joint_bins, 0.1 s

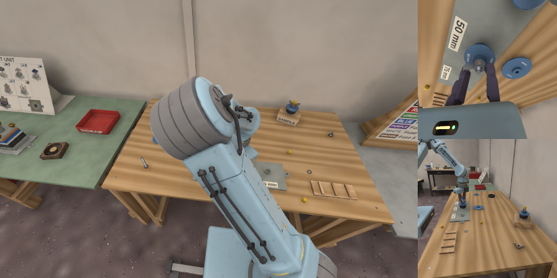R joints -67 40 -64 126 37 56 0, 432 133 84, 0 0 -100, 72 70 0, 32. Torso joints 508. Base. Camera 17 194 653, 65 8 -76, 12 -99 0

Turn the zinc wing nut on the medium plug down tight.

130 121 135 128 121 121 111 113 128 128 128 128
